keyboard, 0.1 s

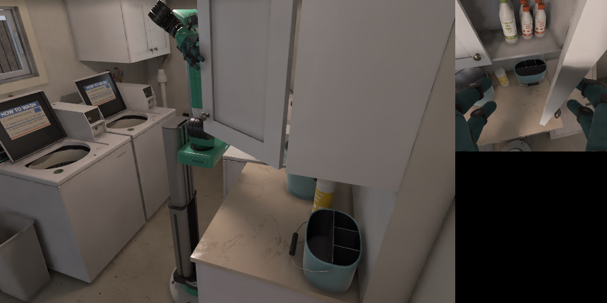R -72 163 1055, 70 60 -40, -49 0 -87, 101, tips 19 -58 146, 18 59 147, -18 58 147, -18 -58 147. Camera 909, 0 45 89, 100 1 0

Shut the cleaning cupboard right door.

> d16 w13 q2 x1
